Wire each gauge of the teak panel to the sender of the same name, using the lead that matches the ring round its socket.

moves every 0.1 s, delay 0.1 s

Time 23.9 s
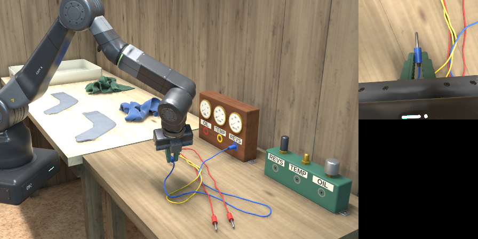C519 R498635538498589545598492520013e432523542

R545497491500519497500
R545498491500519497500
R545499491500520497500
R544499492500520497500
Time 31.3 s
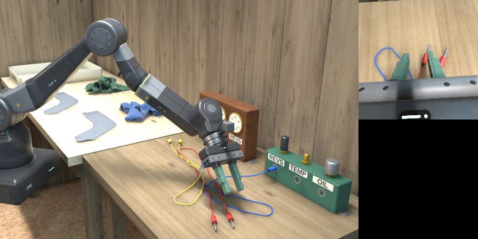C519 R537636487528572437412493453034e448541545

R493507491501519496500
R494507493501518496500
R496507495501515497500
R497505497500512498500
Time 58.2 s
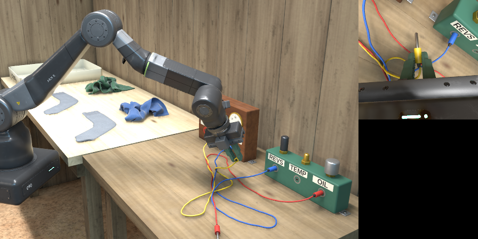C519 R549635536546586523584465459012e445536548

R534503457498517493500
R532505461498517493500
R529507467497517492500
R523507475497516492500
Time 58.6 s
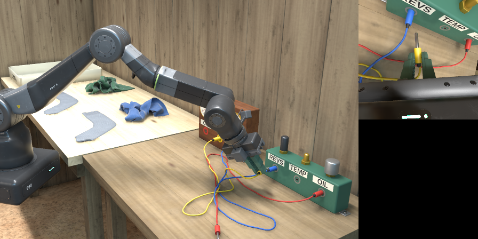C519 R564637518558581508568457441012e451547543

R518507483498515493500
R512507490498513495500
R508506496499509496500
R504505499499505497500
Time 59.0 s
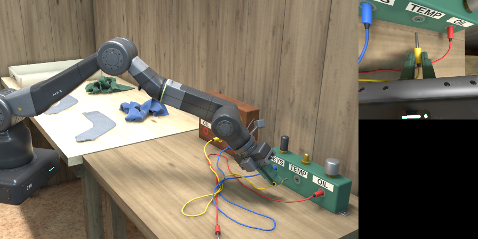C519 R572640509565575492550449430012e456555544

R502503499
R501501500500501500500
R499500500500501500500
hold
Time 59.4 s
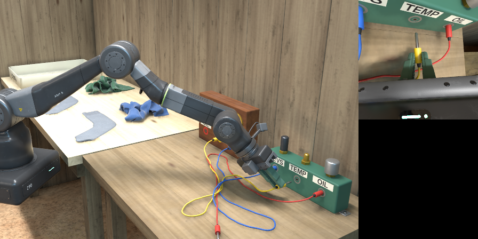C519 R574642509567574488545447428012e457557544

hold
hold
hold
R499499501
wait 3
R504499503
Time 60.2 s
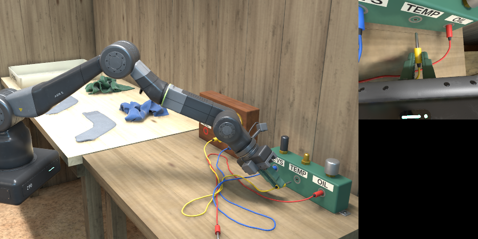C519 R574642509567573487544447428012e457557545

R508499506
R511499508
R511498508
R511499508
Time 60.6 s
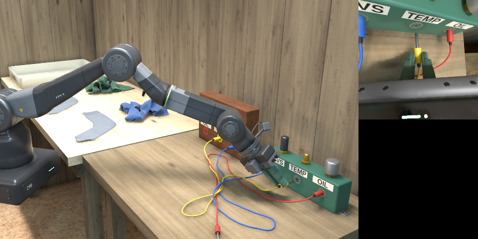C519 R577642511567573487544447428012e458560546

R510499507
R511499508
R512499508
R513499508
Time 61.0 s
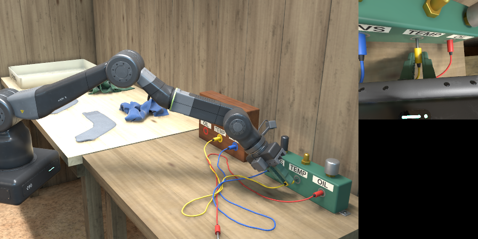C519 R582642514566574487544447428013e461565548

R514499509
R515499509
R514500509
R509499506
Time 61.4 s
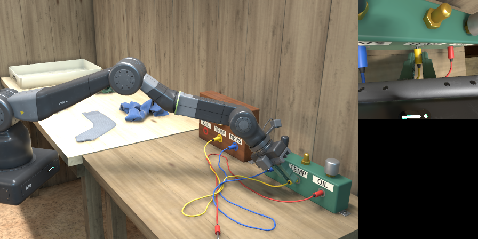C519 R585642516565575486545448427013e463571549

hold
hold
R503499503
R500499501500499497521
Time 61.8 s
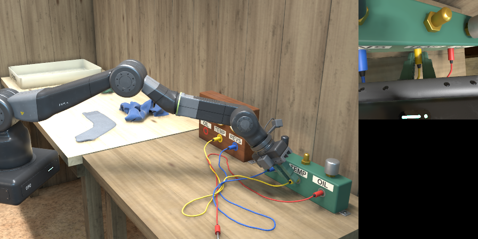C519 R586642516565575486545448427013e463572549

R499499501
hold
R500499502
R499499501501499499500
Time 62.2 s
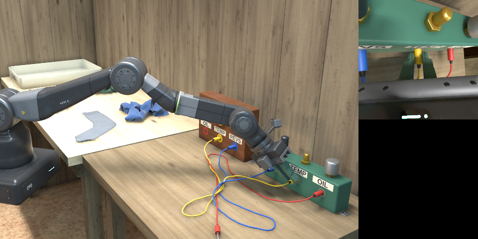C519 R586642517566574486544447428025e462570550

R498499499
hold
hold
hold
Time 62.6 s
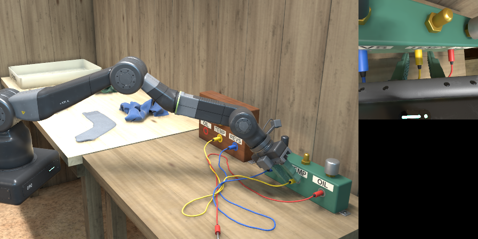C519 R586642517567573487544447428034e462570549

hold
R495493501
R491487502500501500500
R486482500502506499500
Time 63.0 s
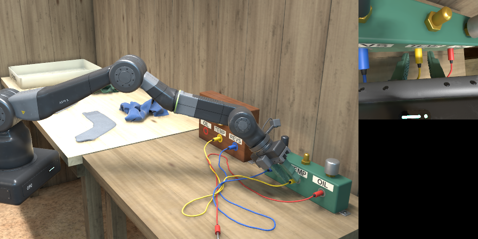C519 R585641517567573487544447428034e462568549

R482483497504512498500
R481484494504516497500
R481488493505517497500
R481491490505518497500
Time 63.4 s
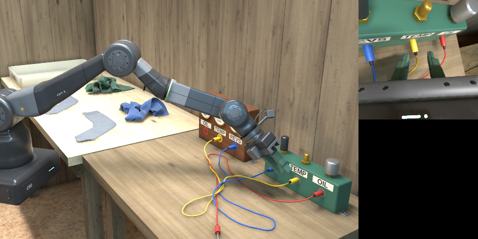C519 R578634515566572479528450418034e458557551

R480492487505519497500
R478493486505519497500
R478494485505519497500
R477495483505519497500
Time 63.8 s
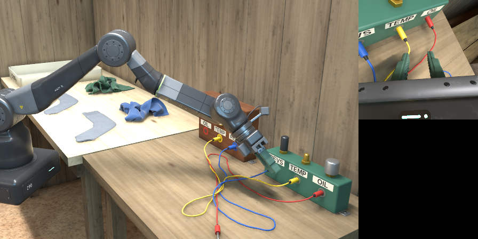C519 R569631510562571466503456410034e454549551

R477497482506518497500
R476498481506518497500
R476498480505519497500
R476499479505519497500
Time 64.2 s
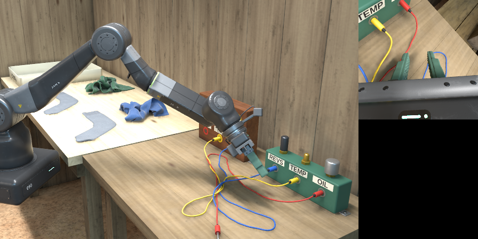C519 R560630502554572457476464410034e451544549

R476500479505519497500
R476501479505519497500
R476502479505518497500
R476502479505518497500
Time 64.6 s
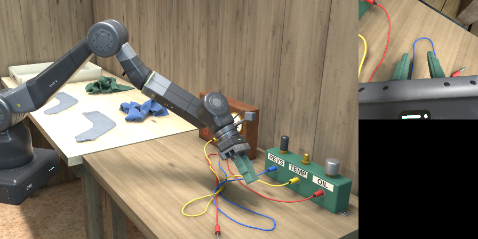C519 R550631493544573448450472418034e449542546

R477502479505518497500
R478503480505518497500
R478503480505519497500
R479504480505519497500
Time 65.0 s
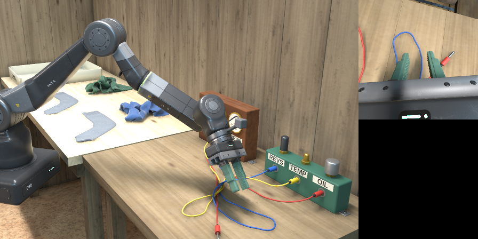C519 R540632484533576443429480433034e447540543

R480504481505518497500
R481505483505518497500
R483505484505519497500
R485506486505519497500
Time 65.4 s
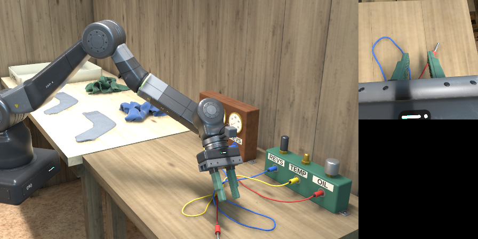C519 R532635476520579442412489454034e447541539

R486507488505518497500
R487507489505518497500
R489506490505518498500
R492506493505517498500
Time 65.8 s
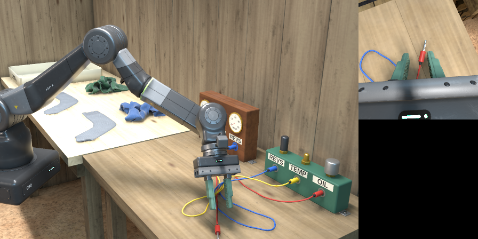C519 R527638470508583444402495479034e449544536

R494507496504515497500
R496505498503513498500
R497504499503510499500
R499502499502507499500
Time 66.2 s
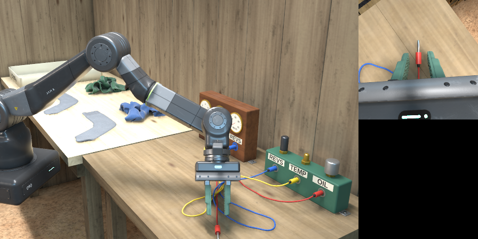C519 R525641468499586449400499500034e451549534

R499501500501504499500
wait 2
R499499500
hold
R499500500
R500507502
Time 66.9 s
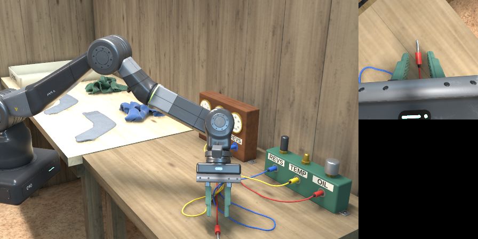C519 R525641468497587450400500505034e452551533

R501515503
R501519502500501500500
R500518501
R499514501
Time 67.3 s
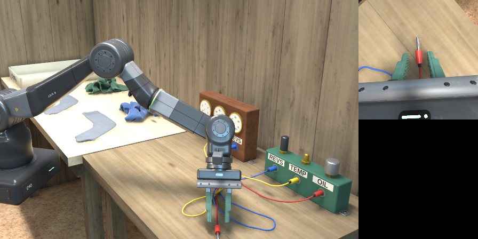C519 R526647469497587450400500506034e453554533

R499508501500500500466
R499504501
hold
R499500500
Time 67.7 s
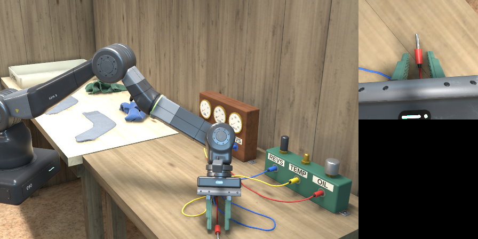C519 R525652469496587450400500507034e454557533

hold
hold
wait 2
R499493502
R499487505500498500500
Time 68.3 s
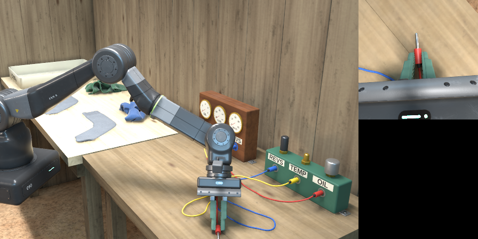C519 R525652469496587450400500506012e454557533

R498483512501492500500
R497482517501486500500
R496483523502483501500
R496486527502482501500
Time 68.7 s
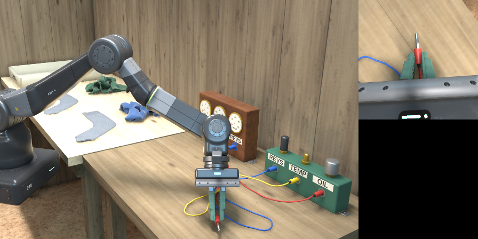C519 R525646473502587451400499495012e451549535

R496488531502481501500
R495489534503481501500
R494490539502481500500
R494491542502481500500
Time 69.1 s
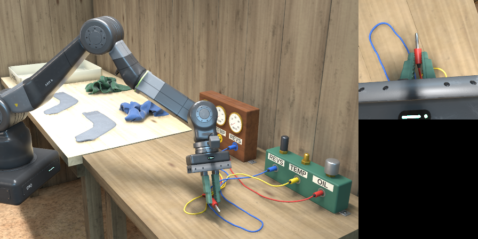C519 R523641486514589456405498468012e445537541

R494492546502481501500
R494493548502481501500
R493494550501481500500
R492494552501482500500
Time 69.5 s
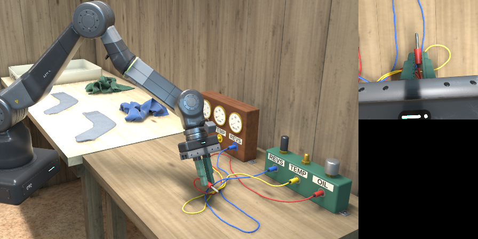C519 R521637505525590463419499442012e438528550

R492495554502481500500
R493496555502481500500
R493497556501481500500
R493497556501481499500
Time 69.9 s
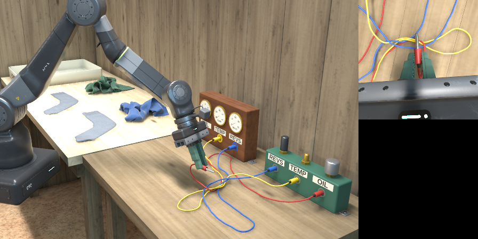C519 R518635528534590473438500422012e432521559

R493498556501481499500
R493499556501482499500
R493499556501482499500
R493500555501481500500
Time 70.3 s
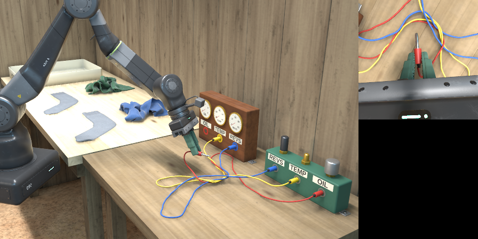C519 R515635553541590484462501407012e427517568

R494500553501481499500
R494501552501481499500
R494502550501481499500
R495502547501481499500
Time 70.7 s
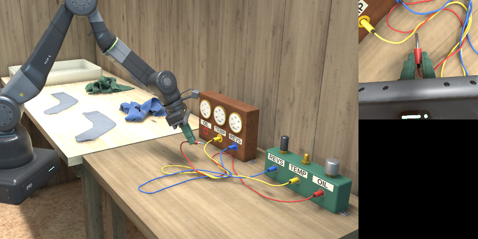C519 R513635576545589497489502401012e424516577

R496503543500481498500
R497504540500481498500
R498505536500481498500
R498506532500481498500
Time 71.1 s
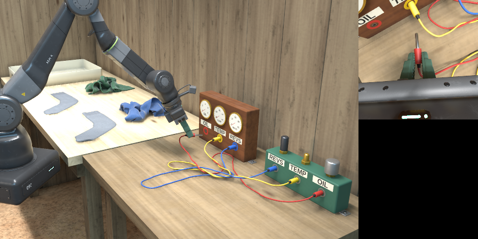C519 R512637596546588510518501402012e423517584

R499506525500482498500
R500505519500484498500
R500505512500487499500
R500505507500489499500
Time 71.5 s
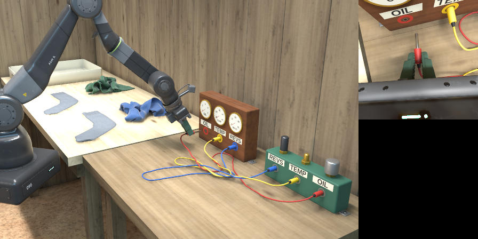C519 R512640607544587521543500410012e425519587

R501504504
R501502502500497500500
R499501501
R499500499
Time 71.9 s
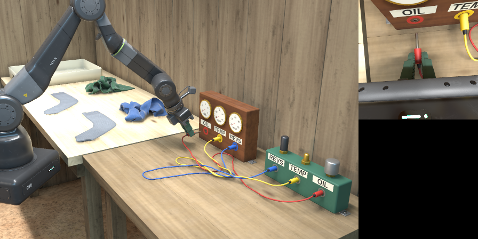C519 R513642610542587526552500415012e427521587

hold
hold
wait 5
R503499502501500499500
R508499505
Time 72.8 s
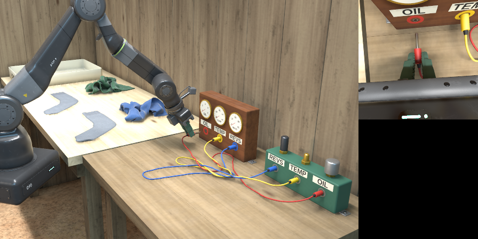C519 R513643610542587526552500415012e427521587

R511499506
R510498506
R510498507
R510499507
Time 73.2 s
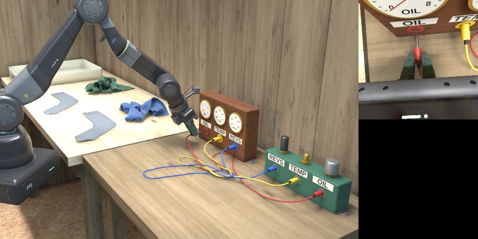C519 R517642612543587526552500415012e429523588

R511499507
R512498507
R514498508
R514499508
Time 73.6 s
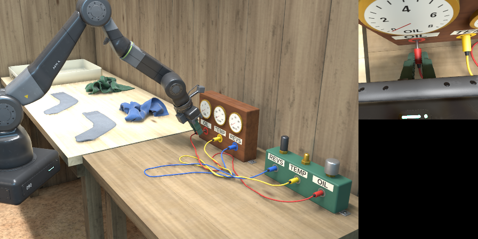C519 R521642615542587526553500415012e431526590

R515499509
R512499507
R508499505
hold
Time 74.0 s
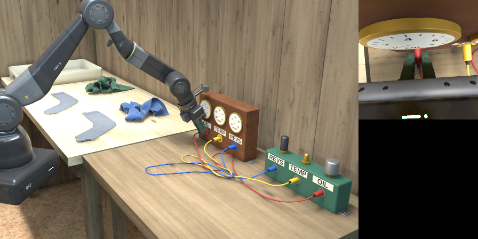C519 R524642617541588526553500415012e433528591

hold
R504499502
R501499500502500497522
R500499499
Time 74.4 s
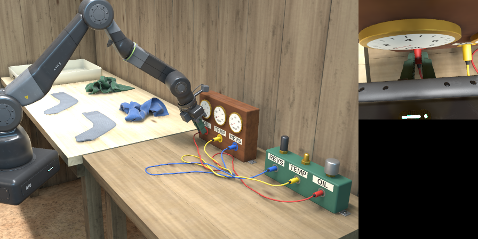C519 R524642617541587526552500415012e433528591

R500499500
hold
hold
hold
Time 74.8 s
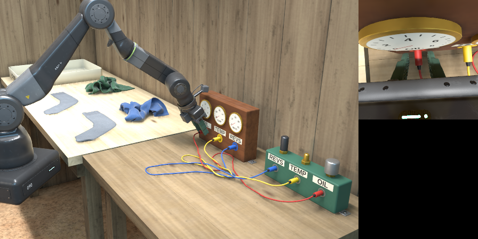C519 R525643617543586527553500415034e433528591

hold
R496490497
R491479495
R484469490
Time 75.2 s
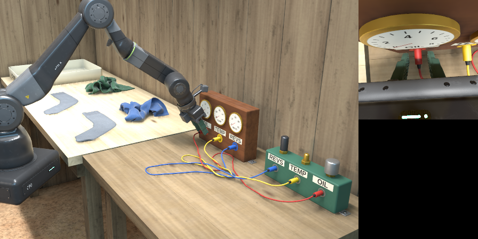C519 R524641617543586527553500415034e432526590

R478464487
R473463483
R469465481
R468469480
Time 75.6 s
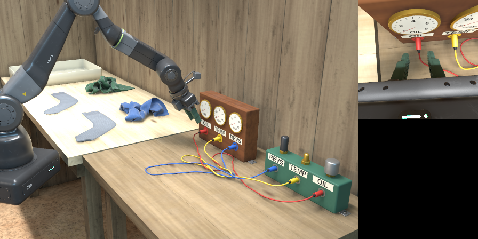C519 R516627611543586527552500415034e421515584

R469472481
R475479485
R481485489
R490493494
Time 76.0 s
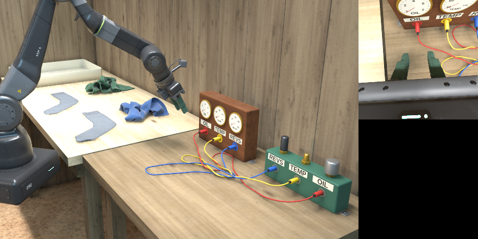C519 R503615604543586527552500415034e407505578

hold
R499500499
hold
hold
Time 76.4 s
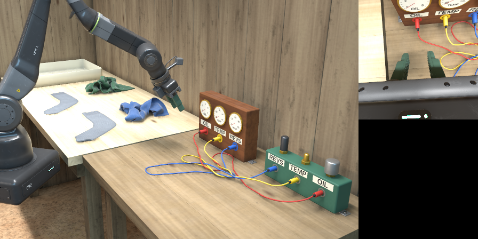C519 R501614602543586527552500415034e404504577

hold
hold
hold
hold
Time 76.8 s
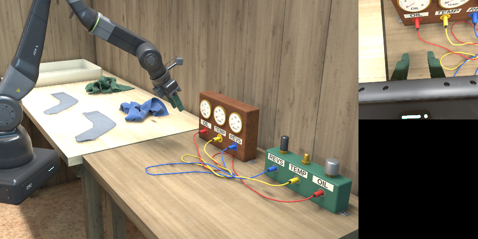C519 R501614602543586527552500415034e404504577

hold
hold
hold
hold
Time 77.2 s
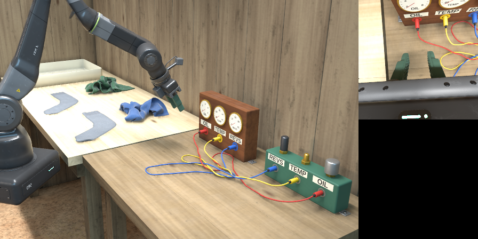C519 R501614602543586527553500415034e404504577

done
